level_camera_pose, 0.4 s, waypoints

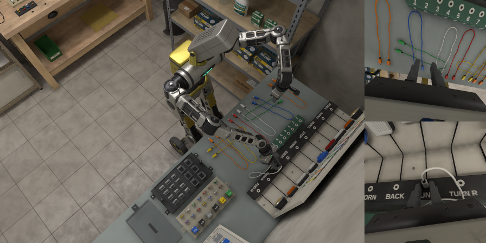R 468 1565 484, 57 70 -43, -61 0 -80, 22. L 484 1440 851, 0 100 0, -71 0 -71, 28. Base. Camera 2469, -4 89 44, 100 5 0
R617891371557570457439500420022 L621860463500600500429500429028 B500500500

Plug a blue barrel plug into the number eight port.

R617891371556570457439500421022 L621861463498600501430500429028
